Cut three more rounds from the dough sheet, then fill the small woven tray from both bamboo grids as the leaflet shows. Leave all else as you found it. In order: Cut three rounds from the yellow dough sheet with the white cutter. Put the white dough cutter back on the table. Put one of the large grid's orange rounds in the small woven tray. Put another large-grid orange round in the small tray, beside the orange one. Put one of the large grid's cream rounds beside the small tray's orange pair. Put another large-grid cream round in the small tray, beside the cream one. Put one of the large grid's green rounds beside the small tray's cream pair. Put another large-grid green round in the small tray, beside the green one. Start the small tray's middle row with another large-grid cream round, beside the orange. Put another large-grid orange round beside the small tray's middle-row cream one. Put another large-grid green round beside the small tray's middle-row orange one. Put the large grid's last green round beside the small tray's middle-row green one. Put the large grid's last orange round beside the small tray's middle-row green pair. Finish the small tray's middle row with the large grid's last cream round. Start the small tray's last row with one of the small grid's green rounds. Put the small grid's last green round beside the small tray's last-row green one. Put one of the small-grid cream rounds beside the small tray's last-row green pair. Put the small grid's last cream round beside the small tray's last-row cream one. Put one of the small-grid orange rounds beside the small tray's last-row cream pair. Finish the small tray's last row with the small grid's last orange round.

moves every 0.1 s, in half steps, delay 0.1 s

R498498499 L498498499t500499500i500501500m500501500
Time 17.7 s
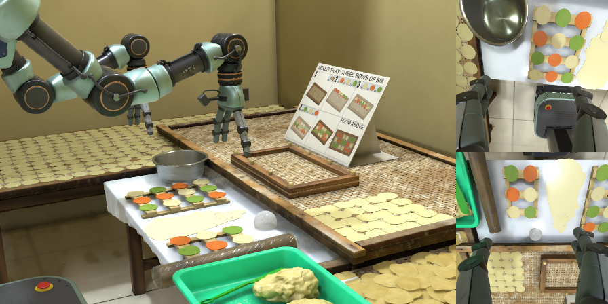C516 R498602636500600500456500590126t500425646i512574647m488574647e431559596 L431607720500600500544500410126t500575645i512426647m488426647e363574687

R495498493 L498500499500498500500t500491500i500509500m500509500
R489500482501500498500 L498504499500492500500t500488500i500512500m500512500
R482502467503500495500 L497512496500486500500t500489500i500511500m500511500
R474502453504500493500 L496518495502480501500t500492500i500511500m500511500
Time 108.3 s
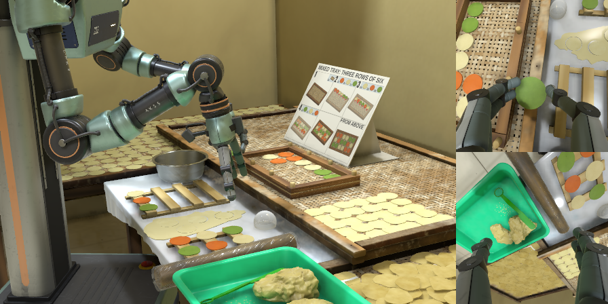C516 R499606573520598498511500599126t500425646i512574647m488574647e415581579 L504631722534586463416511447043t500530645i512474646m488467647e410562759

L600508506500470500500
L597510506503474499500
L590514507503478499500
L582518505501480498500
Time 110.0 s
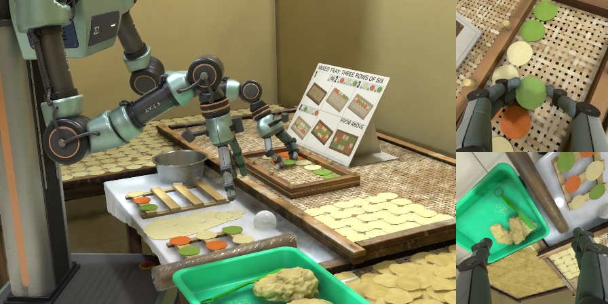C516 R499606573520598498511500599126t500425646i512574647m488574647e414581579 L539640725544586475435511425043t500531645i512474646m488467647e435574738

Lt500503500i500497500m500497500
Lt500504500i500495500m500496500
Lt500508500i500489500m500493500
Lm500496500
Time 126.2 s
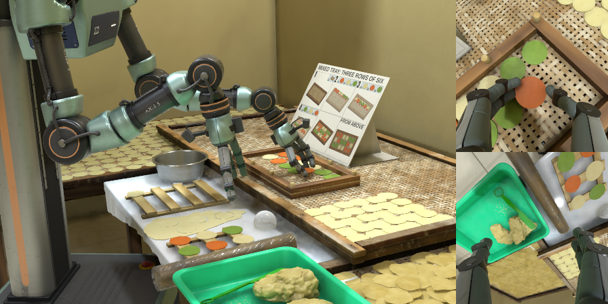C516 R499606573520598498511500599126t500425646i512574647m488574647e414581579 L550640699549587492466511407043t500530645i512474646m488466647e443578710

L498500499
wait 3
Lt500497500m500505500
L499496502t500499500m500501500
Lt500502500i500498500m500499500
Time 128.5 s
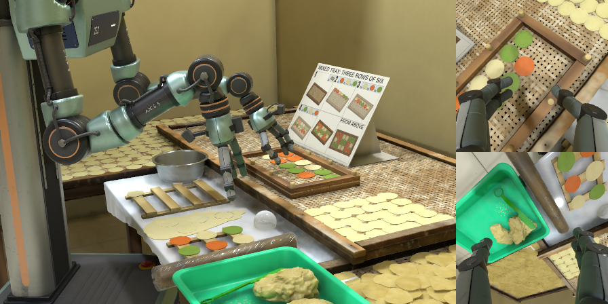C516 R499606573520598498511500599126t500425646i512574647m488574647e414581579 L528628701548586483449512415062t500540645i512461647m488460647e421581721

L392496513499536502500
L393500511500536500500
L393502511500538500500
L396504510500538500500
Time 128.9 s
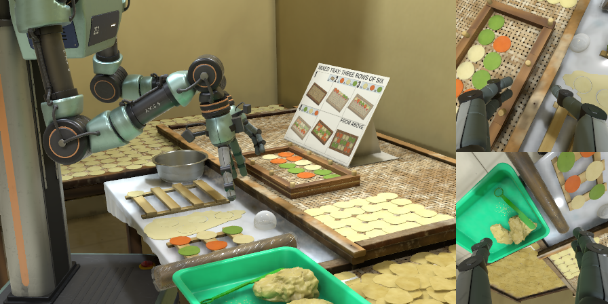C516 R499606573520598498511500599126t500425646i512574647m488574647e414581579 L505628703541587472428512431062t500540645i512461647m488460647e403574738

L400504511499538502500
L403506510499538502500
L402508512500538500500
L402510512498538499500
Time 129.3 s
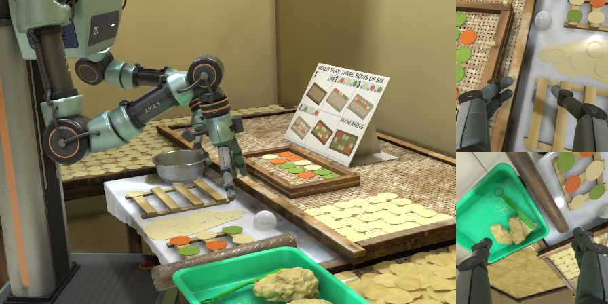C516 R499606573520598498511500599126t500425646i512574647m488574647e415581579 L483630705531587462412511454062t500540645i512461647m488460647e392561754

L400512511497538501500
L400514511499536502500
L400514511500536500500
L396516510500536500500
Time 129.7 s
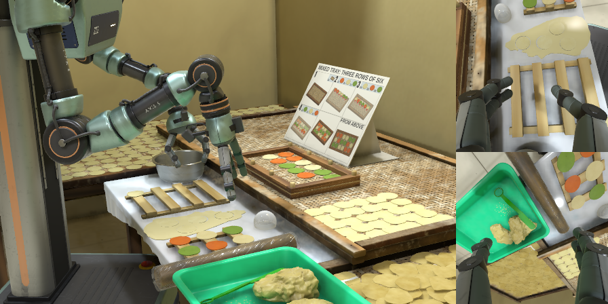C516 R499606573520598498511500599126t500425646i512574647m488574647e415581579 L461633707520587454403511480062t500540645i512461647m488460647e386547765

L394520509500536500500
L398524510500534500500
L397528511500532500500
L403534510499526502500
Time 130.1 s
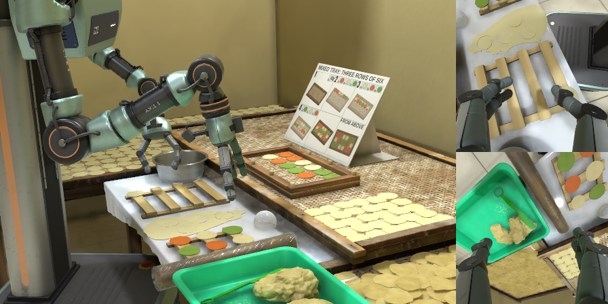C516 R499606573520598498511500599126t500425646i512574647m488574647e415581579 L439638709508587450401511505062t500540645i512461647m488460647e379538767

L413542508499522502500
L434546507500518500500
L459546504502512501500
L478540502502508501500
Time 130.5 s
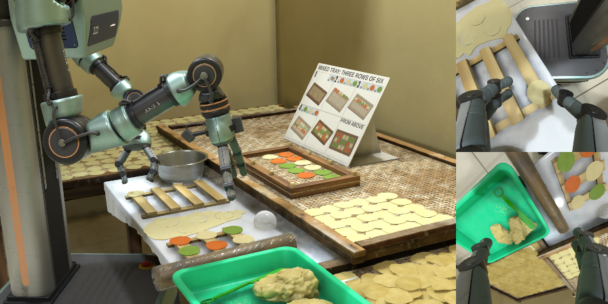C516 R499606573520598498511500599126t500425646i512574647m488574647e415581579 L424648711501586450402511517062t500540645i512461647m488460647e371541759

L491528500
L498516499
L500508500
hold
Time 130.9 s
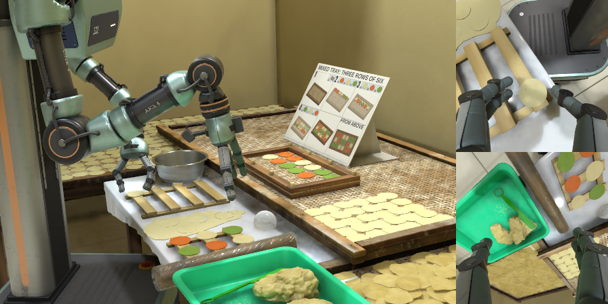C516 R499606573520598498511500599126t500425646i512574647m488574647e415581579 L423652711500587450402511519062t500540645i512461647m488460647e370545755

hold
L500512500t500496500i500504500m500504500
L500522500t500489500i500510500m500511500
L500518500t500496500i500503500m500503500
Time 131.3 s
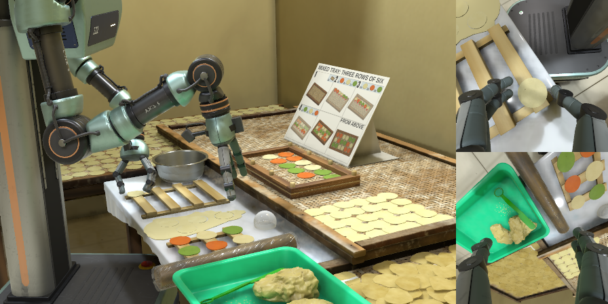C516 R499606573520598498511500599126t500425646i512574647m488574647e415581579 L423655711500587450402511519055t500537645i512464647m488464647e370547753

L500506500t500498500i500502500m500502500
Lt500499500i500501500m500501500
Lt500495499i500504499m500505499
Lt500492499i500506499m500507499
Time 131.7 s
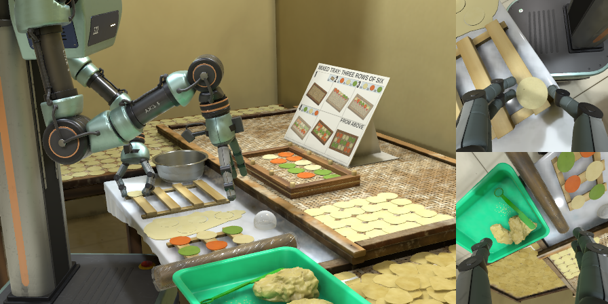C516 R499606573520598498511500599126t500425646i512574647m488574647e415581579 L423656711500587450402511519049t500533645i512468647m488467647e370548753

L500496500t500499500i500501500m500501500
L500486500t500498500i500501500m500504499
L500472500500498500500t500495499i500502500m500506499
L507452499500496500500
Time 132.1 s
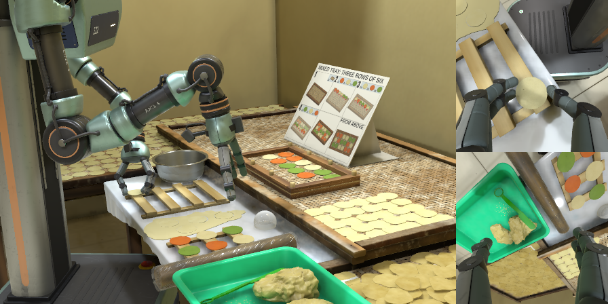C516 R499606573520598498511500599126t500425646i512574647m488574647e415581579 L423653711500587450402511519046t500532645i512470646m488467647e370545755

L518436496500492500500t500493499i500504500m500507499
L537432491500490500500
L561434486500486500500m500508499
L580446483501482498500
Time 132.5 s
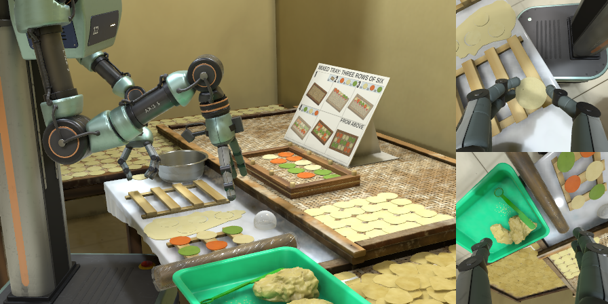C516 R499606573520598498511500599126t500425646i512574647m488574647e415581579 L432639710504587451401510511043t500530645i512474646m488467647e376537766

L590456482503480499500
L596466480502480501500
L599472480500478500500
L599480480501476498500
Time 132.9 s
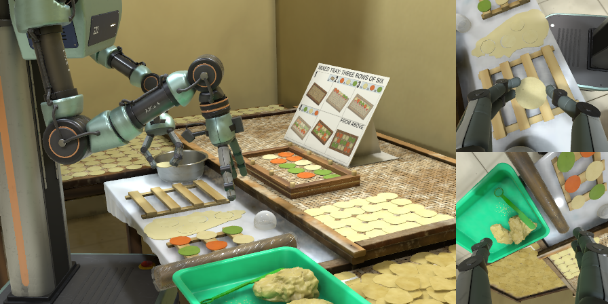C516 R499606573520598498511500599126t500425646i512574647m488574647e415581579 L452632706511587453401510496043t500530645i512474646m488467647e384543767

L601484479503474499500
L603486480503472499500
L600488481503472499500
L601490479502474501500
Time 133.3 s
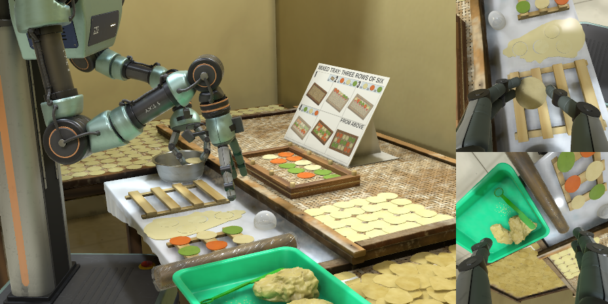C516 R499606573520598498511500599126t500425646i512574647m488574647e415581579 L474629702520588457403511477043t500530645i512474646m488467647e390560754

L602494477502472501500
L601496479503472499500
L601496479503474499500
L603496480503474502500
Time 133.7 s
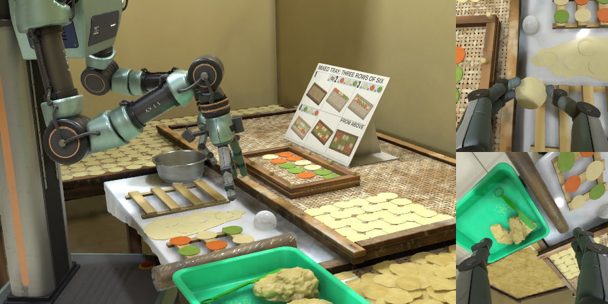C516 R499606573520598498511500599126t500425646i512574647m488574647e415581579 L497628697527589463410510458043t500530645i512474646m488467647e404575736

L599498480503474502500
L601500479502474501500
L601502479503474499500
L603504480503476499500
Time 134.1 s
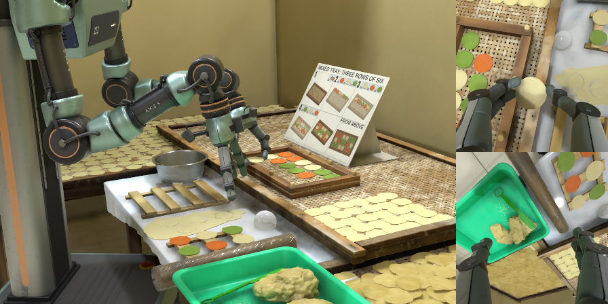C516 R499606573520598498511500599126t500425646i512574647m488574647e415581579 L519629693532590470419509442043t500530645i512474646m488467647e422581721

L601506479502478501500
L599510480502480501500
L600512481503480499500
L589516484501484498500
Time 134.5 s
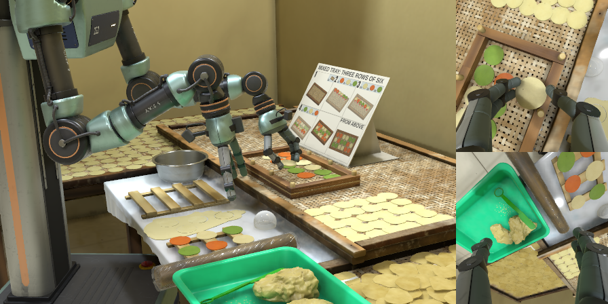C516 R499606573520598498511500599126t500425646i512574647m488574647e414581579 L541632689535591476429509430043t500530645i512474646m488467647e441578710

L580522485501486498500
L559528489500490500500
L538530494500494500500
L517526498
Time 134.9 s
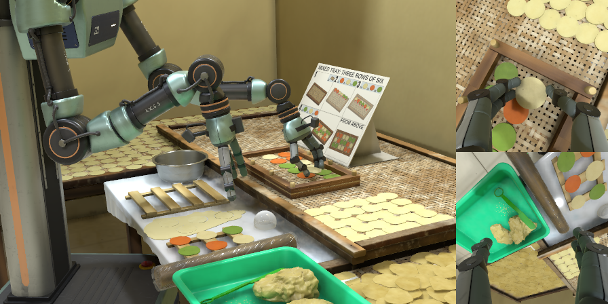C516 R499606573520598498511500599126t500425646i512574647m488574647e414581579 L555638686536591479434509425043t500530645i512474646m488467647e455573706

L504518500
L500508500
L500502500
hold
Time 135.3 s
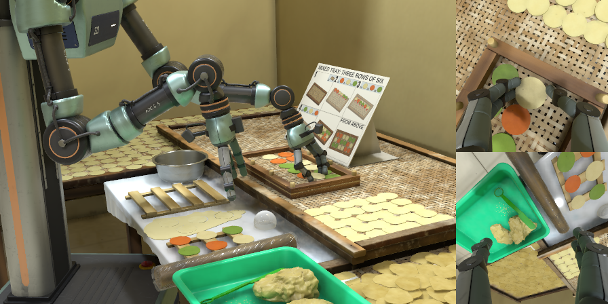C516 R499606573520598498511500599126t500425646i512574647m488574647e414581579 L556640686537591479435509425043t500530645i512474646m488467647e457572705

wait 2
L497498501t500497500m500505500
Lt500500501m500501500
Lt500502500i500498500m500499500
Lt500503500i500497500m500497500
Lt500504499i500495500m500496500
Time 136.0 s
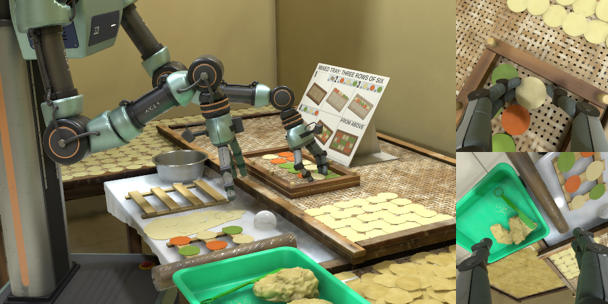C516 R499606573520598498511500599126t500425646i512574647m488574647e414581579 L556640686537591479435509425045t500532646i512474646m488466647e456572705

Lt500507499i500489500m500492499
Li500489501m500495500
Lt500505500i500492500m500498499
L500496500i500496500m500501500
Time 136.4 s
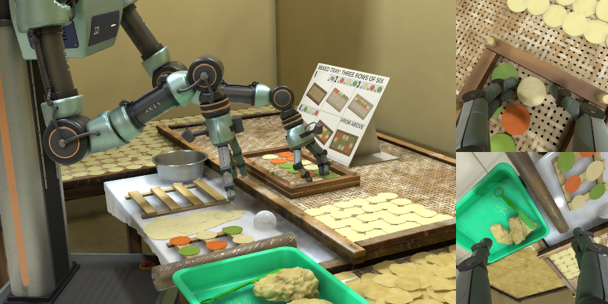C516 R499606573520598498511500599126t500425646i512574647m488574647e414581579 L556640686537591479435509425060t500539645i512463647m488459647e456572705

hold
L497490501
L496480500
L492468502500504500500
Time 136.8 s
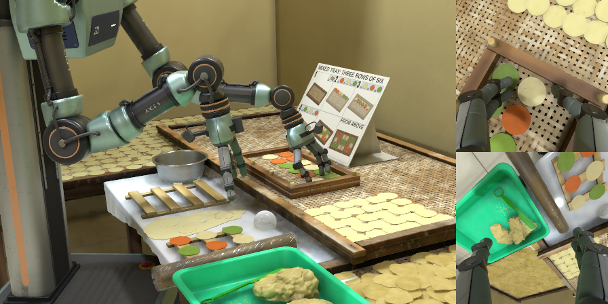C516 R499606573520598498511500599126t500425646i512574647m488574647e414581579 L556639686537591479435509425062t500540645i512461647m488460647e456572705

L483456506500512500500
L471452511499520497500
L463456513497528496500
L456462517498532499500
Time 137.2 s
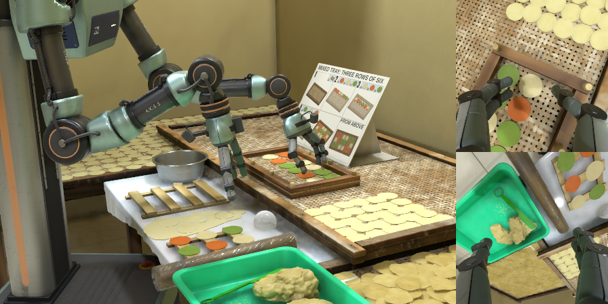C516 R499606573520598498511500599126t500425646i512574647m488574647e414581579 L551630688536590475427510432062t500540645i512461647m488461647e450575710

L453470519498534499500
L451480518497532498500
L449490517497528498500
L454502516498522499500
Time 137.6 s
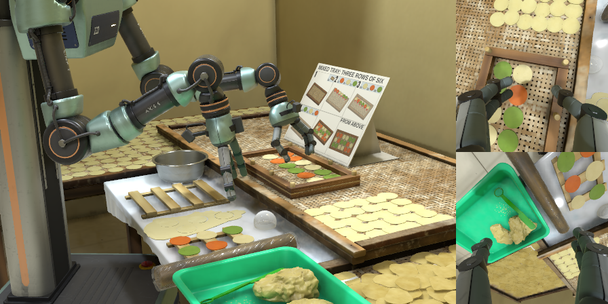C516 R499606573520598498511500599126t500425646i512574647m488574647e414581579 L541625691530589466413510451062t500540645i512461647m488461647e443577718

L460516514498516499500
L472522509
L485520506499502502500
L495514502
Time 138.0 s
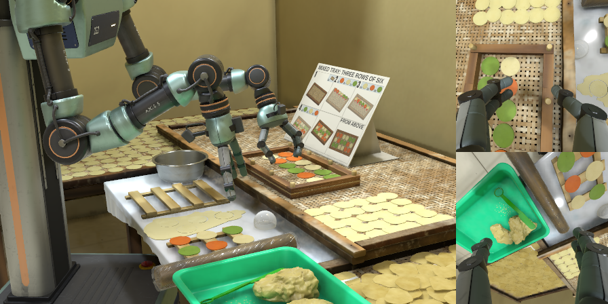C516 R499606573520598498511500599126t500425646i512574647m488574647e414581579 L534629693527589462409511460062t500540645i512461647m488461647e439578722

L500504500500500500500
hold
hold
B500499500
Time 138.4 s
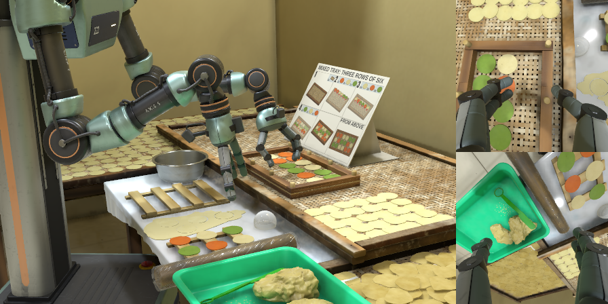C516 R499606573520598498511500599126t500425646i512574647m488574647e414581579 L534630694526589462409510460062t500540645i512461647m488461647e439578722

B498492496
B495480490
B491467484
B488455479
